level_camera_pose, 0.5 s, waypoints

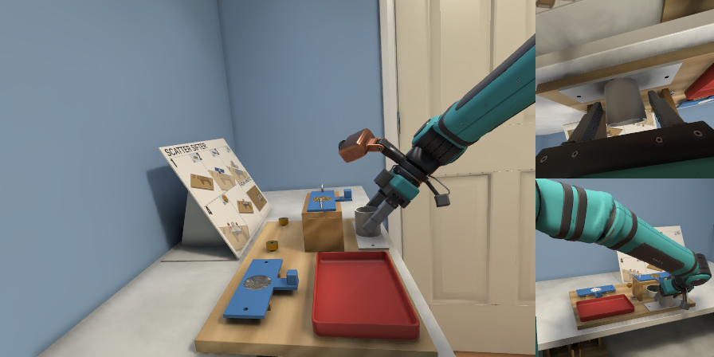R 202 223 642, -67 73 13, -19 -1 -98, 74. Camera 279, -2 16 99, 99 10 0
R550556411433573513481499402074

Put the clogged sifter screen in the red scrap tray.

R550539411433573513481500402074
